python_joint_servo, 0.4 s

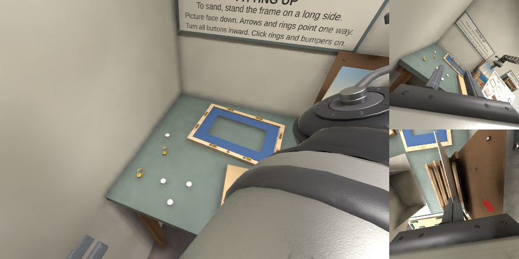R joints 54 121 -82 45 -58 89 -98, -2 -758 287, 2 5 -100, 38 -92 -4, 0. L joints -29 9 -7 124 92 -58 -52, 283 19 151, 36 -93 0, -78 -30 55, 49. Torso joints 484. Base. Head -47 46. Camera 95 -59 538, 47 -51 -72, -73 -68 0
right.servo_j([0.936, 2.120, -1.432, 0.786, -1.018, 1.562, -1.718])
right.gripper.move(0.000)
left.servo_j([-0.502, 0.161, -0.128, 2.165, 1.603, -1.014, -0.902])
left.gripper.move(0.049)
torso.move(0.484)
base.move(0.000, 0.000, 0.000)
head.move(-0.825, 0.801)

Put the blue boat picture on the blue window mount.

right.servo_j([0.889, 2.184, -1.358, 0.918, -1.014, 1.544, -1.631])
